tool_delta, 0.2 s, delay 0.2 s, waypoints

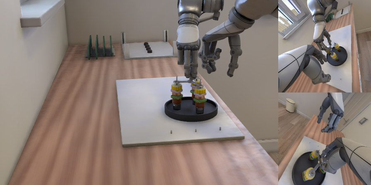R 152 329 1144, -1 100 0, -20 0 -98, 15, tips 16 34 133, 26 65 135, 6 66 135, -12 47 60. L 214 284 1008, 0 100 0, 70 0 -71, 45, tips 14 -20 134, 25 -81 136, 7 -81 135, -11 -44 71. Base. Camera 473, -1 32 95, 100 3 0

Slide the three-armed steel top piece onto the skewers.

R500500511500500500485t498517495i499490497m500493497r500500500 L500500500500500500501t500500500i500500500m500498500r500500500 B500500500
